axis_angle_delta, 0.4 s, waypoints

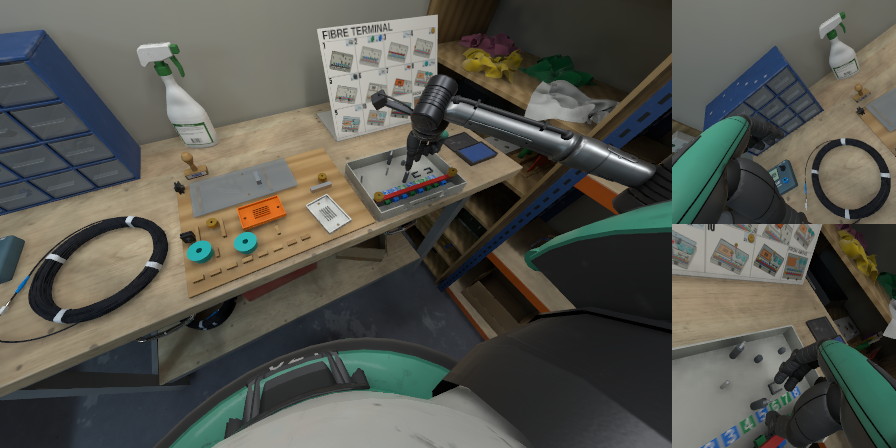R 483 -361 983, -1 0 -100, 67 -74 0, 30, tips 15 24 124, 23 70 125, 6 69 125, -10 40 66, -22 39 59. L 361 378 1301, 0 -1 -100, -99 -16 0, 96, tips 15 12 123, 21 -106 124, 4 -106 125, -13 -107 122, -28 -104 102. Base. Head -18 52. Camera 95 -23 1364, 54 -19 -82, -30 -95 2

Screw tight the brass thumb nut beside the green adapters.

right position: 0.1 0.1 -1.8; rotation: 0.97 -0.25 0.04 0.5; gripper: 2.8; thumb: 0.0 0.2 0.0; index: 0.0 -0.2 0.0; middle: 0.0 -0.2 0.0; ring: 0.0 0.0 0.0; little: 0.0 0.0 0.0
left position: 0.0 0.0 0.0
base: 0.0 0.0 0.0
